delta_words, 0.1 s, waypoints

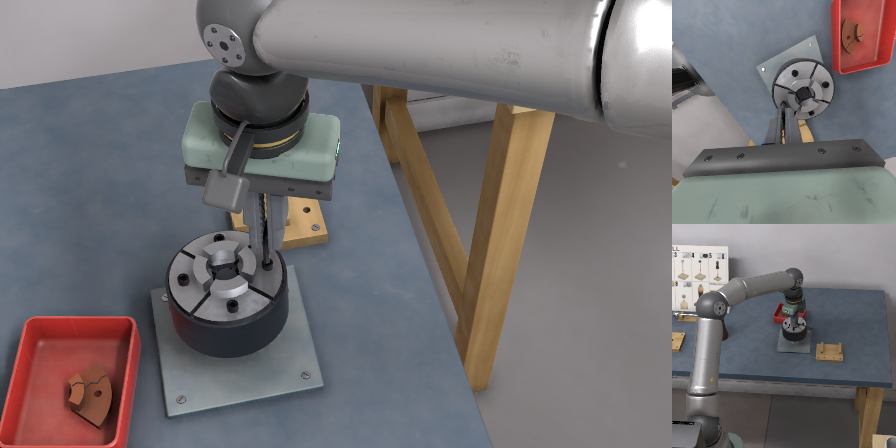R -53 625 513, -2 100 1, -99 -2 13, 4. Camera 768, 1 77 64, 100 -1 0

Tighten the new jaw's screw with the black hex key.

R left 1 ccw 15 close 4
